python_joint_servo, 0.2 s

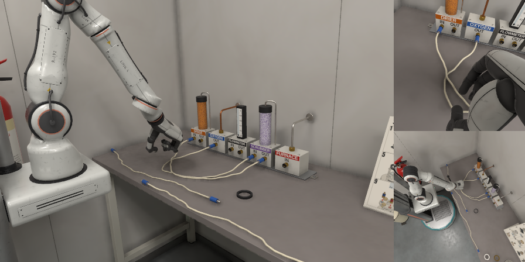R joints 8 9 143 -81 -24 104, 482 72 88, -12 41 -91, 99 -6 -16, 13, tips 24 42 155, 24 91 156, 9 62 105, -14 57 93, -30 55 84. Torso joints 506. Base. Camera -185 -1019 549, 60 75 -29, 77 -64 -5
arm.servo_j([0.137, 0.151, 2.498, -1.419, -0.420, 1.816])
arm.gripper.move(0.013)
arm.move_thumb(0.024, 0.042, 0.155)
arm.move_index(0.024, 0.091, 0.156)
arm.move_middle(0.009, 0.062, 0.105)
arm.move_ring(-0.014, 0.057, 0.093)
arm.move_little(-0.030, 0.055, 0.084)
torso.move(0.506)
base.move(0.000, 0.000, 0.000)

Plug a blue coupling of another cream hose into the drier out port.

arm.servo_j([0.287, 0.197, 2.487, -1.519, -0.595, 1.733])
